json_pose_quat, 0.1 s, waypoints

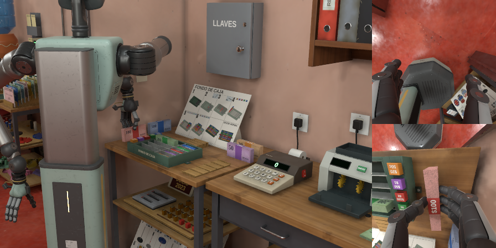R 527 -59 889, -10 -13 -99, 58 80 -16, 18, tips 0 -19 144, 23 17 146, 0 17 147, -23 17 146. L 134 371 573, 0 0 -100, 97 -25 0, 126, tips 0 76 145, 23 -74 147, 0 -74 147, -23 -74 147. Base. Camera -1645 -671 1518, 95 14 -26, 15 -99 0
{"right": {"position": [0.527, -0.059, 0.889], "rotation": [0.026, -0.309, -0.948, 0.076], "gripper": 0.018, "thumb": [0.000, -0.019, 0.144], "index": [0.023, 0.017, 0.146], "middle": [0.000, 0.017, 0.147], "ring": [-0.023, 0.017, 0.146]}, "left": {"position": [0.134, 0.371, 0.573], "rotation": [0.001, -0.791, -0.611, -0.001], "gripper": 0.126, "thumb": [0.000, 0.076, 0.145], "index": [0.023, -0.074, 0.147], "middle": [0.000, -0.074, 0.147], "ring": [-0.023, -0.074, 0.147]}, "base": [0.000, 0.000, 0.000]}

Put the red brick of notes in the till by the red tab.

{"right": {"position": [0.519, -0.071, 0.934], "rotation": [0.017, -0.216, -0.973, 0.083], "gripper": 0.004, "thumb": [0.000, 0.006, 0.132], "index": [0.023, 0.002, 0.140], "middle": [0.000, 0.001, 0.141], "ring": [-0.023, 0.002, 0.140]}, "left": {"rotation": [0.000, -0.793, -0.610, -0.001]}}
